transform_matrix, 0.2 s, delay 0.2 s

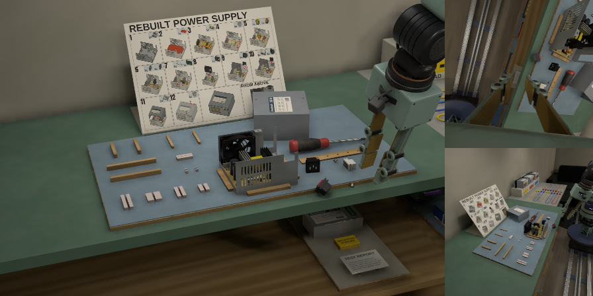R 821 130 91, 19 -25 -95, 62 -72 32, 38. Base. Camera 847 1460 816, 20 -87 -46, -98 -21 -3
matrix: 0.762 0.618 0.195 0.821 0.648 -0.720 -0.250 0.130 -0.014 0.317 -0.948 0.091; gripper: 0.038
base: 0.000 0.000 0.000

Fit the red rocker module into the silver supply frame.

matrix: 0.430 0.809 0.400 0.892 0.903 -0.386 -0.189 0.123 0.001 0.442 -0.897 0.068
